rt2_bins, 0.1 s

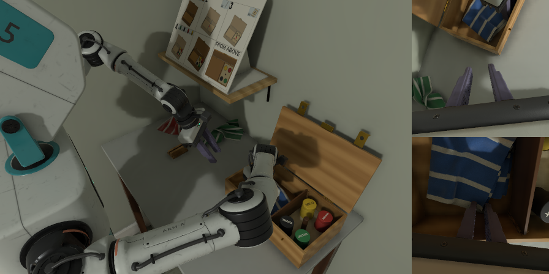R 560 -167 25, -4 0 -100, -17 -99 1, 18. L 535 27 161, 37 -21 -91, -82 -53 -21, 35. Base. Camera 143 -538 818, 41 65 -64, 82 -58 -5

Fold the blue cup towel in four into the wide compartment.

0 128 127 128 128 128 128 214 128 128 128 128 128 128 185 128 128 128
